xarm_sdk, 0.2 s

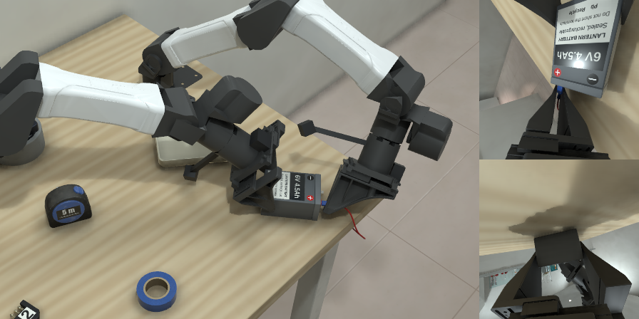R 419 236 30, 61 50 -61, -61 79 5, 71. L 516 278 33, 15 -62 -77, -41 67 -62, 8. Camera 874 -410 921, -44 54 -72, 73 68 6
right.set_servo_cartesian([419.1, 235.6, 29.5, 175.2, 51.9, -146.4])
right.set_gripper_position(800)
left.set_servo_cartesian([516.2, 278.0, 32.9, -141.5, -8.8, -155.8])
left.set_gripper_position(96)

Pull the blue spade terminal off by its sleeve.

right.set_servo_cartesian([419.1, 235.6, 29.5, 175.4, 51.9, -146.2])
right.set_gripper_position(751)
left.set_servo_cartesian([516.1, 279.0, 32.8, -141.1, -8.6, -149.6])
left.set_gripper_position(45)
